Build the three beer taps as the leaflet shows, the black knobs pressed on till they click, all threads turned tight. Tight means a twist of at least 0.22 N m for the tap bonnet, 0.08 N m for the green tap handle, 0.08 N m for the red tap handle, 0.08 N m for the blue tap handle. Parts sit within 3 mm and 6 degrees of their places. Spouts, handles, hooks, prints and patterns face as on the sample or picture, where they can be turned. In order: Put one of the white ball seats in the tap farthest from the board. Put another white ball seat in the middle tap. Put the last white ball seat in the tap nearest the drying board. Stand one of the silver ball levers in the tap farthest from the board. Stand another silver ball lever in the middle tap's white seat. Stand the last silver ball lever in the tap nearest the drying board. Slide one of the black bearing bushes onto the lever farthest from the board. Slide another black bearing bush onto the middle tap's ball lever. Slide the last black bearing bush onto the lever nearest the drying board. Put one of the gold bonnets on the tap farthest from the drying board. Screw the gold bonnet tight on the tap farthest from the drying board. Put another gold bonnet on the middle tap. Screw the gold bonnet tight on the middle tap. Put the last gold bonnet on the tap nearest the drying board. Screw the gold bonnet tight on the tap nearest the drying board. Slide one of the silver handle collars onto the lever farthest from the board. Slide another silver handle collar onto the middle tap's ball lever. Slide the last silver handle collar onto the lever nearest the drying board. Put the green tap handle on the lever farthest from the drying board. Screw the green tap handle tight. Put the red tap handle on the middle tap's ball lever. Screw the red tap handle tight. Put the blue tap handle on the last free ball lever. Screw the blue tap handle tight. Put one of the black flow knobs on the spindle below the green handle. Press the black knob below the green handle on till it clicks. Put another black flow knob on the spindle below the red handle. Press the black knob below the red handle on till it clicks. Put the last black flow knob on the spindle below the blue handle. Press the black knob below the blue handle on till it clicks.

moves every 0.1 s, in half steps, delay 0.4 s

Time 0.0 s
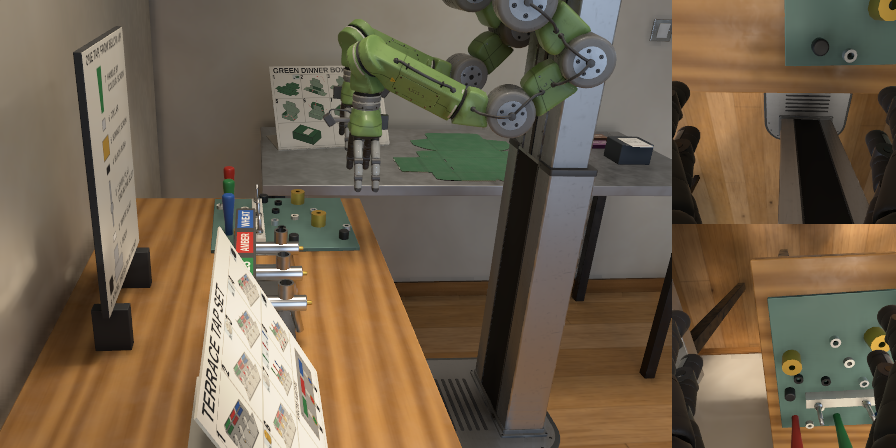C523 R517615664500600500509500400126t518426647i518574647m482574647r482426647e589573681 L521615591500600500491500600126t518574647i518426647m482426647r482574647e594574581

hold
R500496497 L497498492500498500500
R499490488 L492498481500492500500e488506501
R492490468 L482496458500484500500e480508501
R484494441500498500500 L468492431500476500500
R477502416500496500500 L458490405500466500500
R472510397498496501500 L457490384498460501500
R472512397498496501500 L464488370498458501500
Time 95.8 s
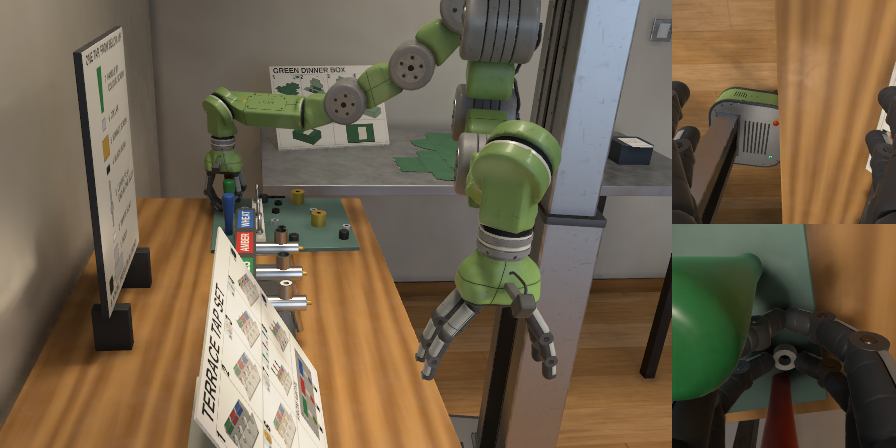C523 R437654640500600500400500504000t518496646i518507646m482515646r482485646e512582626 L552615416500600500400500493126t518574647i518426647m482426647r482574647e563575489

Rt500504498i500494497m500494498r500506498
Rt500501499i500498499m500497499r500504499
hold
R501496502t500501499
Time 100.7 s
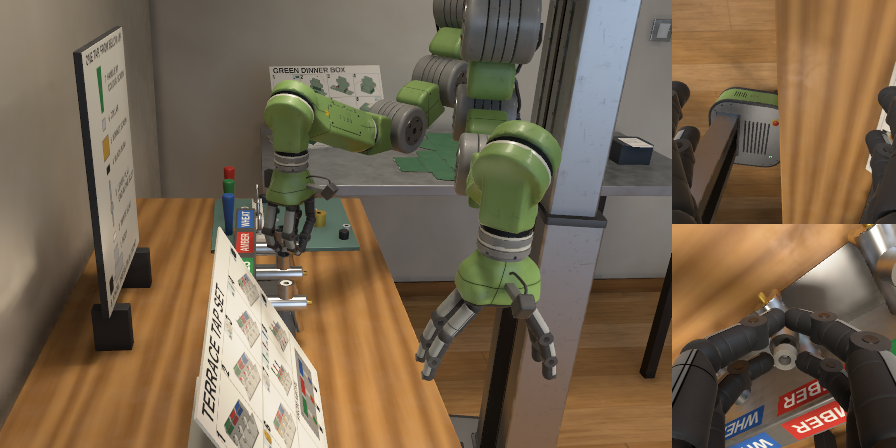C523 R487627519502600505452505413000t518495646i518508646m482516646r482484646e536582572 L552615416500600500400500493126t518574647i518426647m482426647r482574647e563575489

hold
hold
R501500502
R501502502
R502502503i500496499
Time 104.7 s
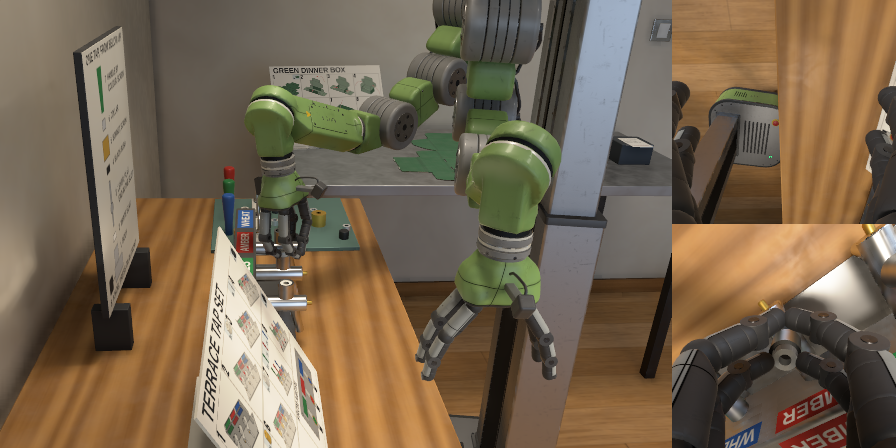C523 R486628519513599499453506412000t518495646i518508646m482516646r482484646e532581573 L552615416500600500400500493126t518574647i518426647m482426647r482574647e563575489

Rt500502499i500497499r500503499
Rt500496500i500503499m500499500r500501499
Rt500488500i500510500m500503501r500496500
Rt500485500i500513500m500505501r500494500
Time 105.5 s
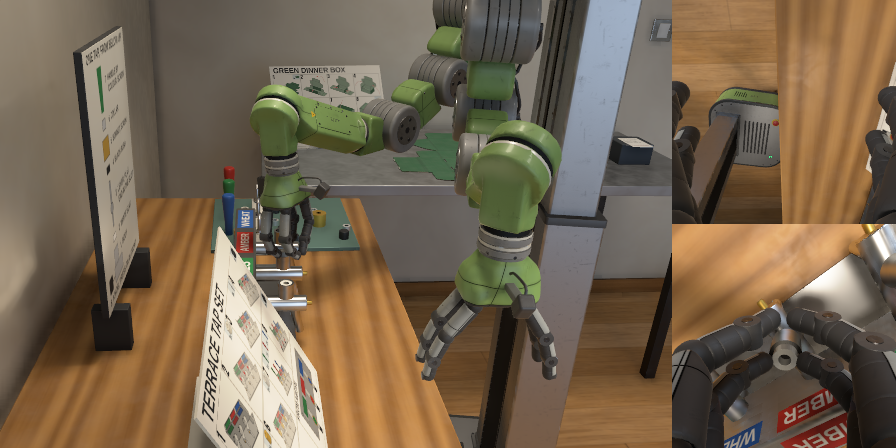C523 R486628519511599498452504412014t518485646i518515646m482517646r482481646e533582574 L552615416500600500400500493126t518574647i518426647m482426647r482574647e563575489

Rm500499500
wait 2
R501486507
R496474518500498500500
R493472549500490503500
R492476583500484503500
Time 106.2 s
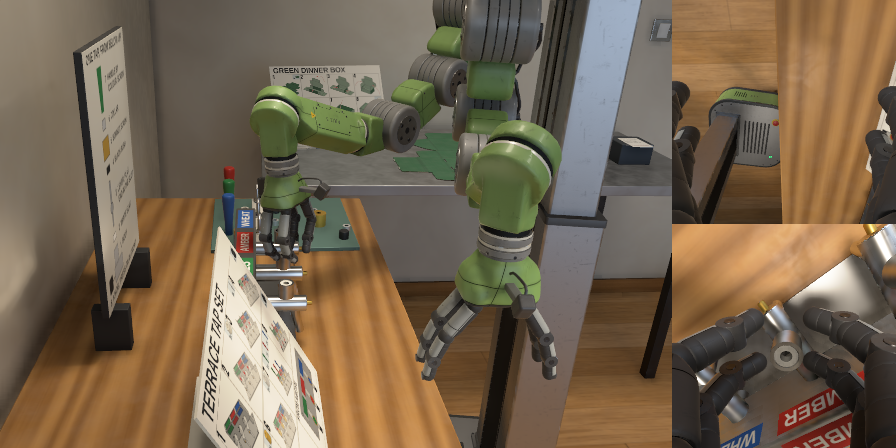C523 R487628519512599499452504412026t518479646i518521646m482522647r482478646e533582574 L552615416500600500400500493126t518574647i518426647m482426647r482574647e563575489

R491484611501480502500
R491492627501476502500
R489500631501474504500
R485504629501474504500
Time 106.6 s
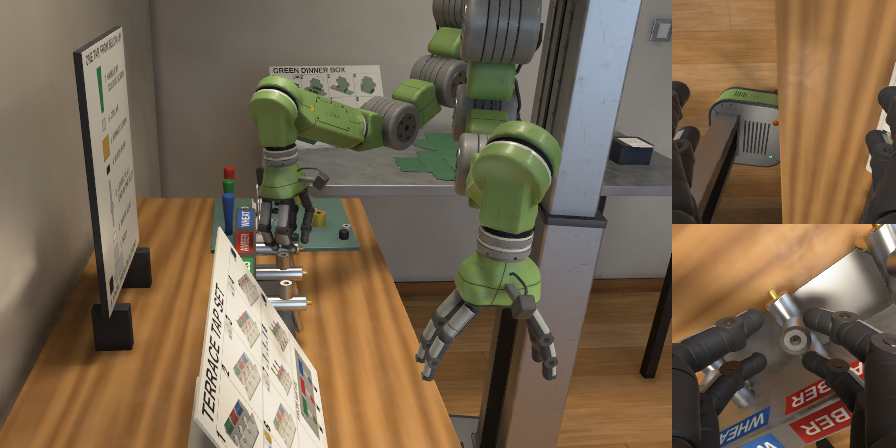C523 R485623529510599499458503409026t518479646i518521646m482522647r482478646e534582580 L552615416500600500400500493126t518574647i518426647m482426647r482574647e563575489

R479506629502474503500
R474506628502474503500
R465506627502474503500
R461506628501474502500
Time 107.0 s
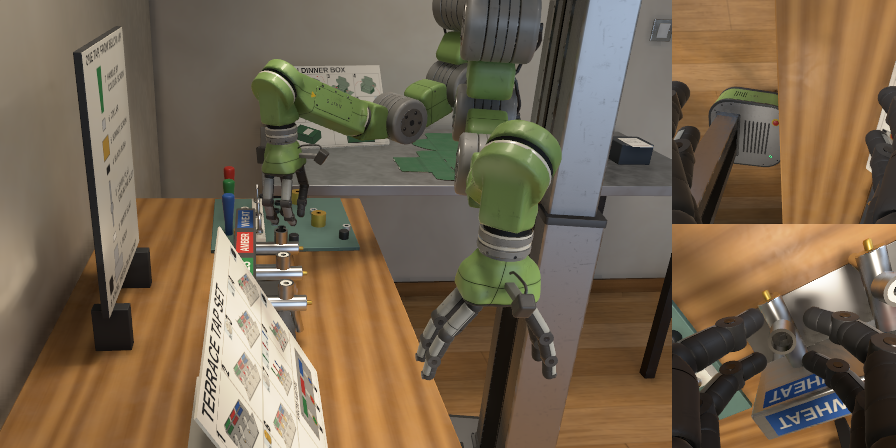C523 R482622557507600500476501403026t518479646i518521646m482522647r482478646e541583595 L552615417500600500400500493126t518574647i518426647m482426647r482574647e563575489

R458506625500476503500
R456506624501476504500
R451506622501476504500
R449506622501476504500
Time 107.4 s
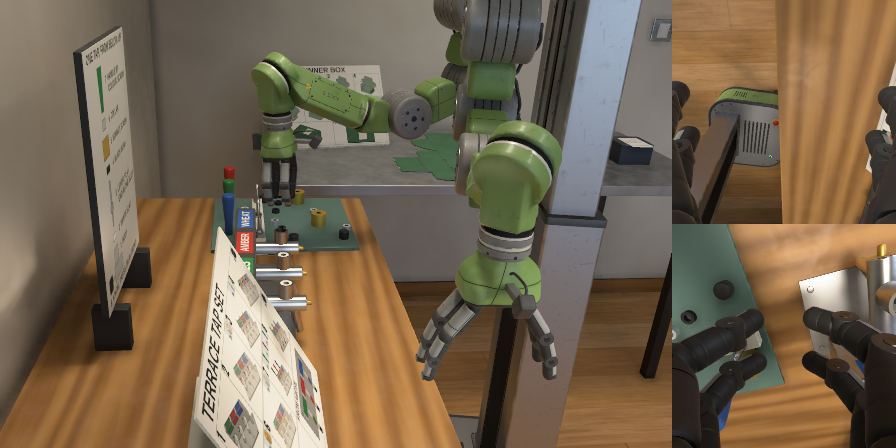C523 R474624584505600501495501400026t518479646i518521646m482522647r482478646e542582605 L552615416500600500400500493126t518574647i518426647m482426647r482574647e563575489

R447506621500474503500
R446504619498476504500
R450504608499478506500
R456504593501482504500
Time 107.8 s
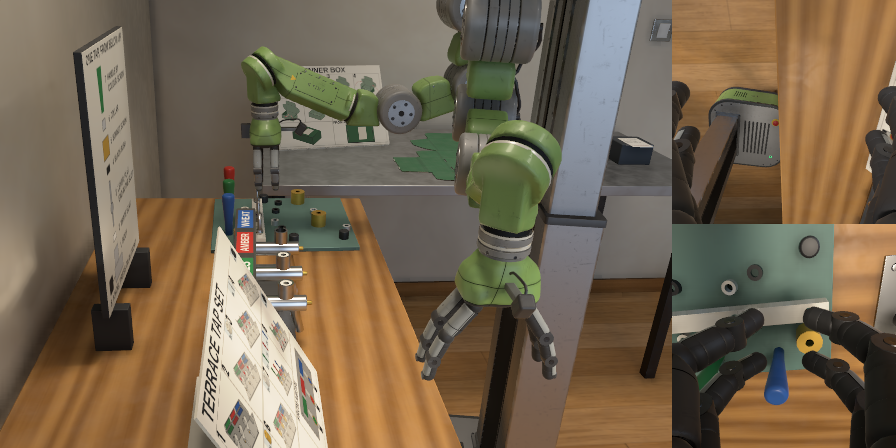C523 R464625611503600501513500401026t518479646i518521646m482522647r482478646e537581613 L552615416500600500400500493126t518574647i518426647m482426647r482574647e563575489

R468502566501488504500
R481500540500492503500
R494498518501496502500
R499498506
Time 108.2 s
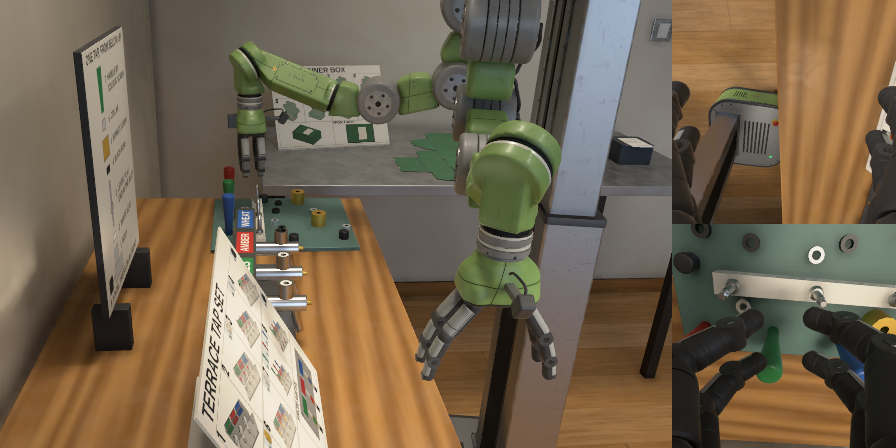C523 R454626632501600500528499404026t518479646i518521646m482522647r482478646e527578622 L552615416500600500400500493126t518574647i518426647m482426647r482574647e563575489

hold
hold
Rt500487500i500511500m500501500r500499500
Rt500468500i500525501
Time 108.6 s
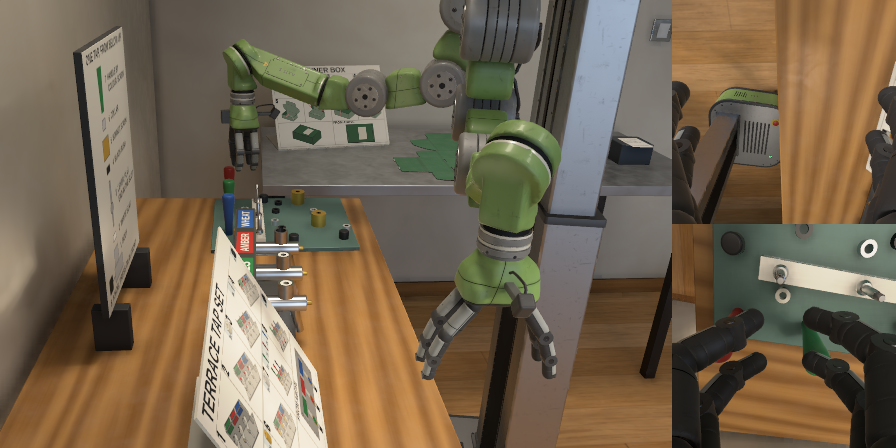C523 R450627639500600500533500406026t518479646i518521646m482522647r482478646e524577624 L552615417500600500400500493126t518574647i518426647m482426647r482574647e563575489

Rt500471502i500528502
Rt500480502i500528500
Rt500489502i500529496
Rt500489501i500529493
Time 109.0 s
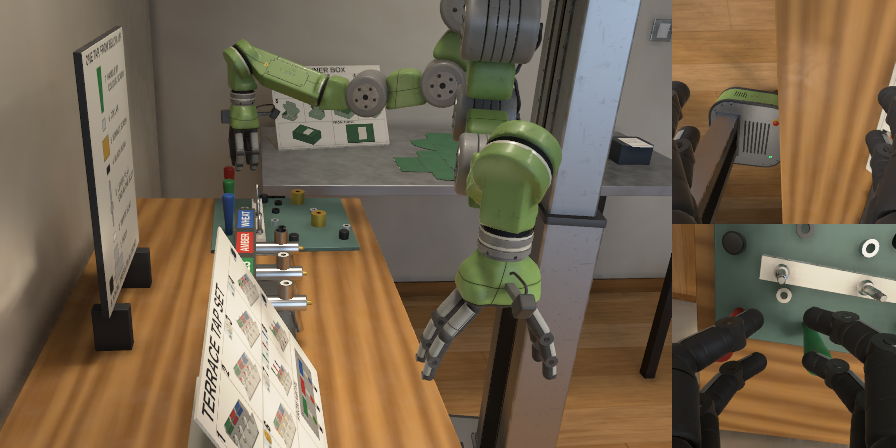C523 R450627639500600500533500406047t518467647i518530647m482522647r482478646e524577624 L552615416500600500400500493126t518574647i518426647m482426647r482574647e563575489

Rt500488500i500524493
Rt500487499i500517495
Rt500487497i500512496
Rt500491498i500510497
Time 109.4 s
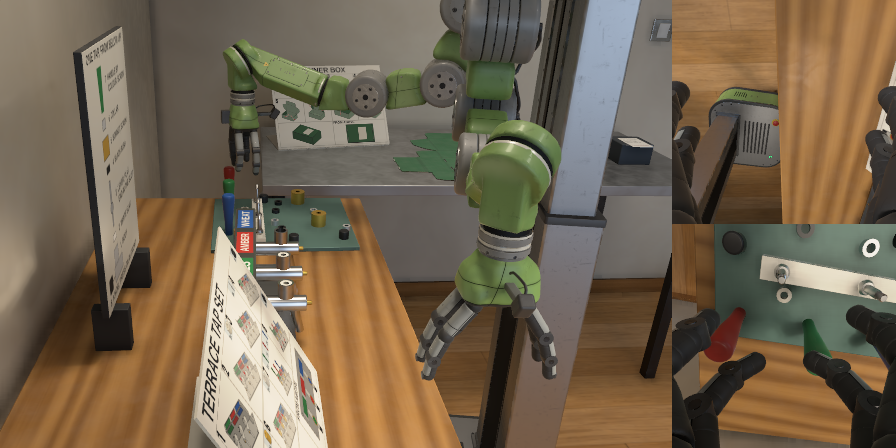C523 R450627639500600500533500406107t518442649i518566645m482522647r482477646e524577624 L552615416500600500400500493126t518574647i518426647m482426647r482574647e563575489

Ri500509496
Ri500509496
Ri500509495
Ri500508496
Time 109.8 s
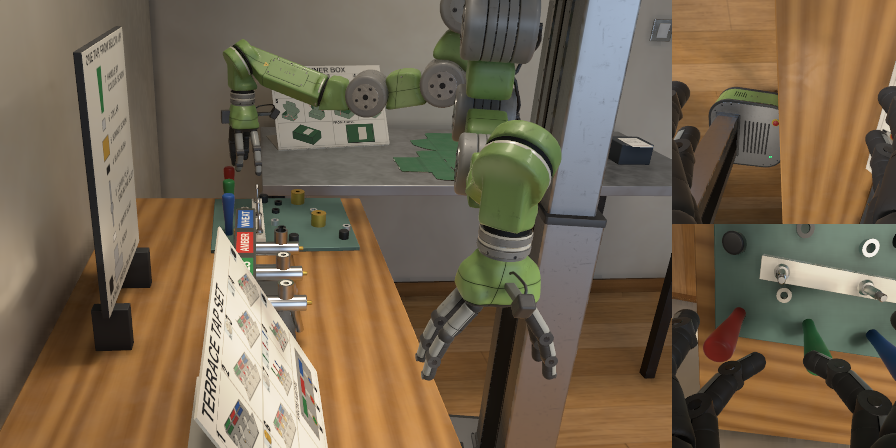C523 R450627639500600500533500406126t518428647i518583640m482522647r482477646e524577624 L552615416500600500400500493126t518574647i518426647m482426647r482574647e563575489

Rt500501500i500505497
hold
hold
R514502504t500498500
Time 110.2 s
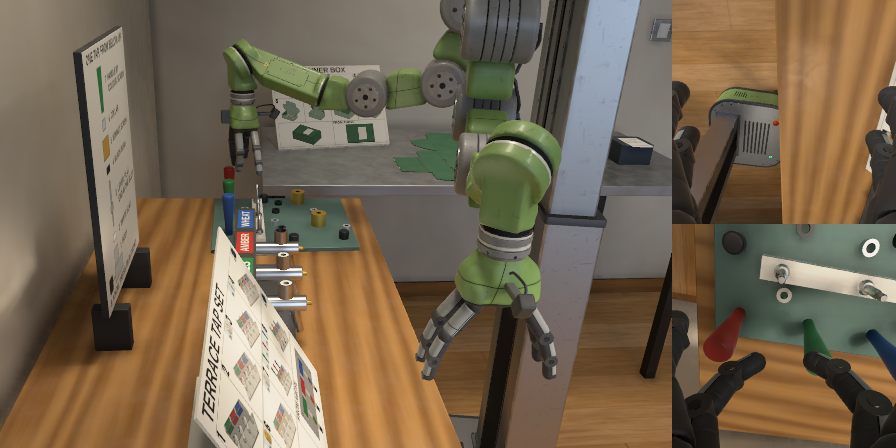C523 R450627639500600500533500406126t518425647i518594635m482522647r482477646e524577624 L552615416500600500400500493126t518574647i518426647m482426647r482574647e563575489

R523510507t500499500
R525528509t500498500
R520542509t500497499
R512554506
R504558502
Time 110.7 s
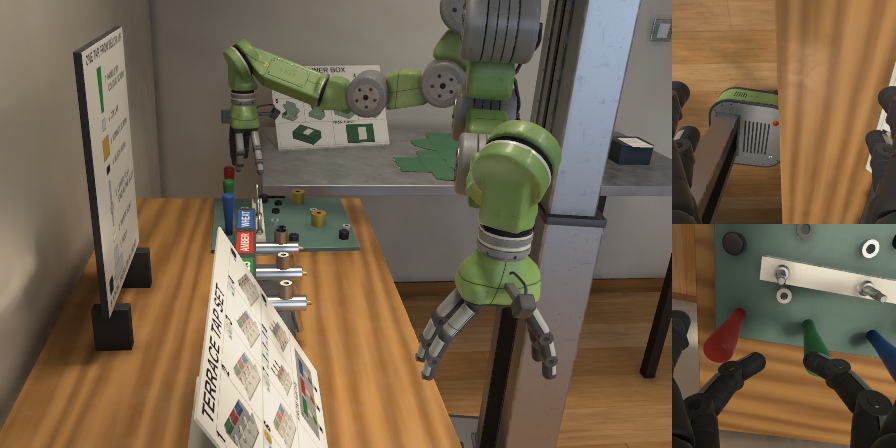C523 R452628640500600500533500405126t518425647i518598633m482522647r482477646e527578624 L552615416500600500400500493126t518574647i518426647m482426647r482574647e563575489

R500558500
R503558500
R503556500
R503552500
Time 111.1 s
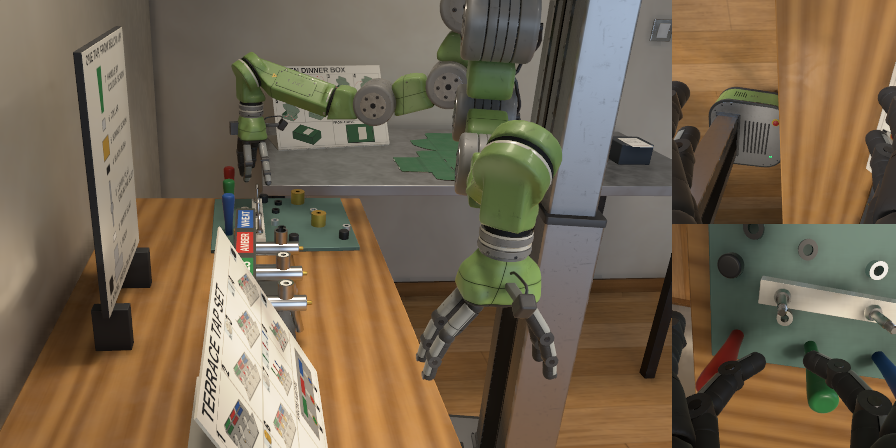C523 R455637641500600500533500405126t518422646i518598633m482522647r482477646e529584624 L552615416500600500400500493126t518574647i518426647m482426647r482574647e563575489

R503542500
R501528502
R501512502
hold
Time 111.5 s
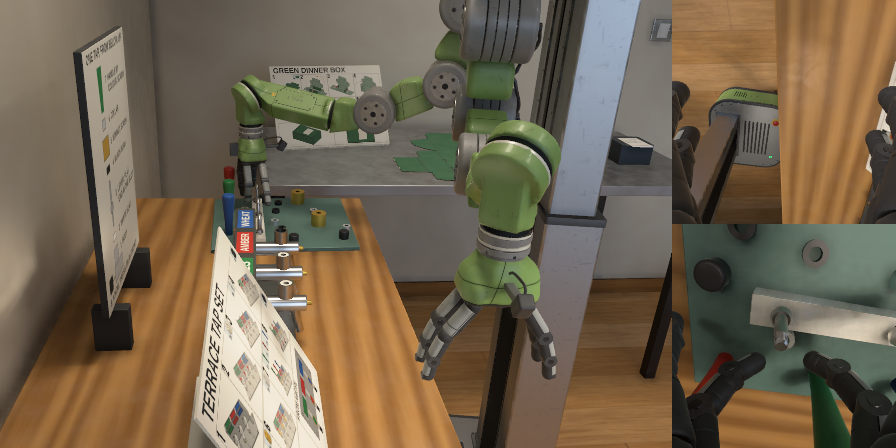C523 R454650641501600500533500406126t518422646i518598633m482522647r482477646e530588624 L552615416500600500400500493126t518574647i518426647m482426647r482574647e563575489

R503500500
hold
Rm500501500
hold
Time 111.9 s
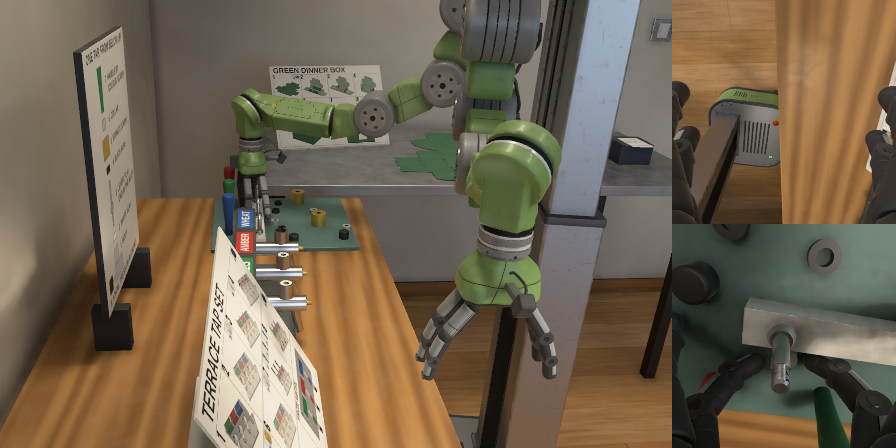C523 R454655641500600500533500406126t518422646i518598633m482522647r482477646e530589624 L552615416500600500400500493126t518574647i518426647m482426647r482574647e563575489

Rm500497501r500503501
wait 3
Rm500496500
hold
Rr500501500
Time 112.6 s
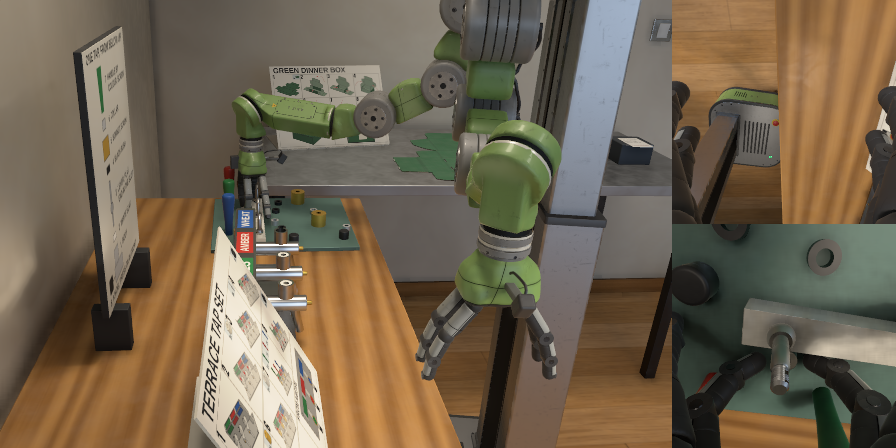C523 R455655641500600500533500406126t518422646i518598633m482521648r482479647e530589624 L552615416500600500400500493126t518574647i518426647m482426647r482574647e563575489

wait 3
R501500504
R501498504
hold
hold
R503498500m500499500
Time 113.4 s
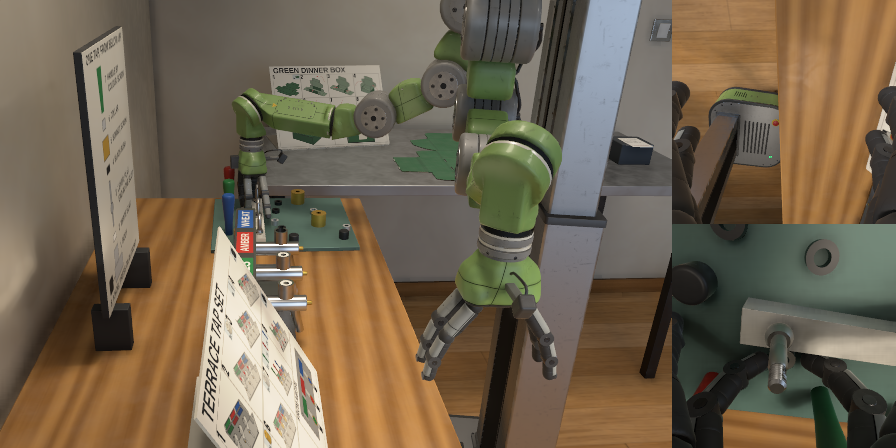C523 R455655641500600500533500406126t518422646i518598633m482519648r482480647e530589624 L552615416500600500400500493126t518574647i518426647m482426647r482574647e563575489

hold
hold
hold
Rm500497499r500505500
Rr500505499
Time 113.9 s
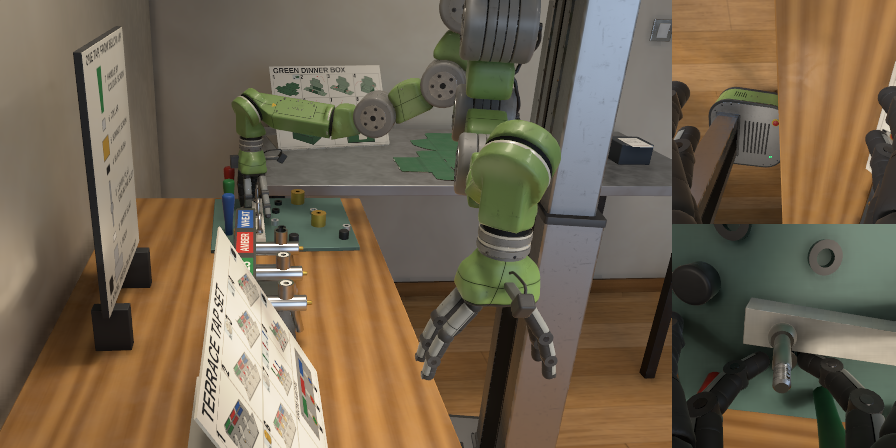C523 R455655641500600500533500406126t518422646i518598633m482517648r482480647e530589624 L552615416500600500400500493126t518574647i518426647m482426647r482574647e563575489

hold
Rr500504499
Rm500497499r500505498
Rm500496498r500507498
hold
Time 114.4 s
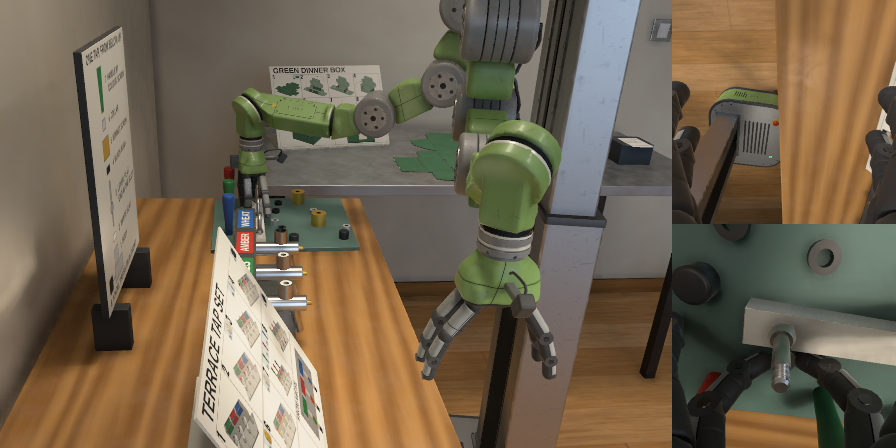C523 R454655641500600500533500406126t518422646i518598633m482516647r482483647e530589624 L552615417500600500400500493126t518574647i518426647m482426647r482574647e563575489

Rm500495498
Rm500494498
hold
hold
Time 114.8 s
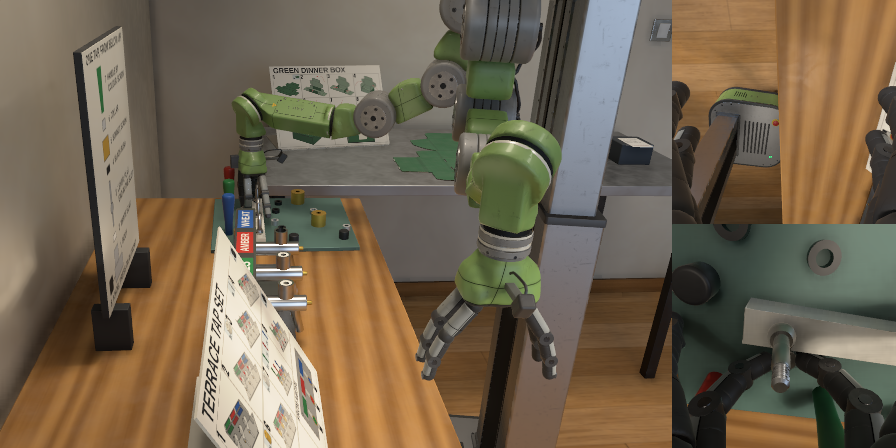C523 R454655641500600500533500406126t518421646i518598633m482516647r482485647e530589624 L552615416500600500400500493126t518574647i518426647m482426647r482574647e563575489

R503496500
R501492502
R501480502
R501466502
R503454500
R503444500
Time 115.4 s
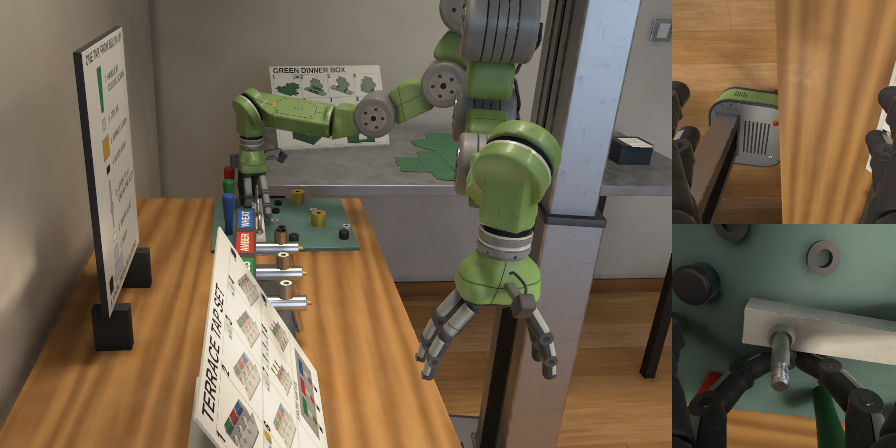C523 R455654641500600500533500406126t518421646i518598633m482516647r482485647e530589624 L552615416500600500400500493126t518574647i518426647m482426647r482574647e563575489

R503440500
R500444500
R500458500
R501472502
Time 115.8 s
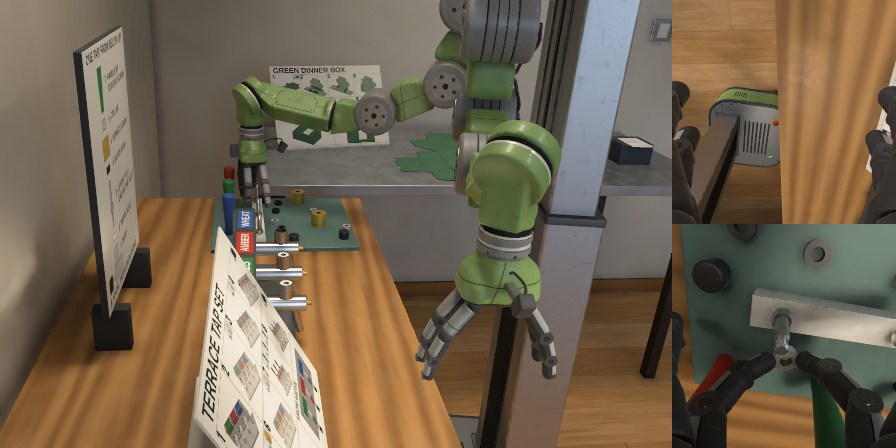C523 R455643641500600500533500406126t518421646i518598633m482516647r482485647e530586624 L552615416500600500400500493126t518574647i518426647m482426647r482574647e563575489

hold
hold
hold
R501498502
